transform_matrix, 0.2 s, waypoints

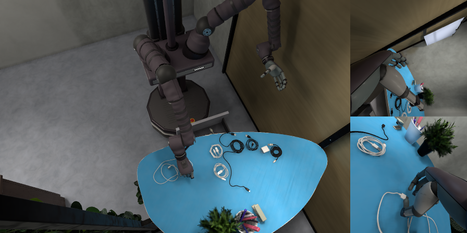R 745 -180 766, 1 -8 -100, 99 17 0, 13, tips 16 21 122, 16 63 123, 7 35 80, -9 32 70, -22 31 62. L 495 431 1033, 73 -68 8, -67 -69 27, 114, tips 15 24 137, 21 -109 141, 4 -109 141, -13 -110 136, -28 -111 118. Camera 1048 -274 2103, -45 10 -89, 32 95 -6
right matrix: -0.171 0.985 0.014 0.745 0.982 0.172 -0.078 -0.180 -0.079 0.001 -0.997 0.766; gripper: 0.013; thumb: 0.016 0.021 0.122; index: 0.016 0.063 0.123; middle: 0.007 0.035 0.080; ring: -0.009 0.032 0.070; little: -0.022 0.031 0.062
left matrix: 0.131 -0.673 0.728 0.495 0.248 -0.689 -0.681 0.431 0.960 0.269 0.077 1.033; gripper: 0.114; thumb: 0.015 0.024 0.137; index: 0.021 -0.109 0.141; middle: 0.004 -0.109 0.141; ring: -0.013 -0.110 0.136; little: -0.028 -0.111 0.118

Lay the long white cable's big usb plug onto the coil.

right matrix: -0.211 0.977 0.026 0.749 0.972 0.213 -0.098 -0.181 -0.102 0.005 -0.995 0.749; gripper: 0.014; index: 0.015 0.063 0.123; middle: 0.007 0.035 0.079
left matrix: 0.129 -0.673 0.728 0.495 0.247 -0.689 -0.681 0.430 0.960 0.268 0.077 1.033
